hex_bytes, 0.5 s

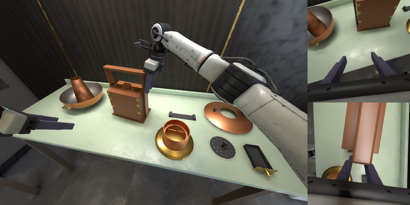R -29 300 472, -22 97 6, 33 2 94, 36. L -370 329 262, 19 82 54, 94 0 -33, 80. Base. Head -6 40. Camera 526, 0 64 76, 100 0 0

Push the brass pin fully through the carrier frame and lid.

6DB7ED64280080080067B800800800800800800606800800800800800
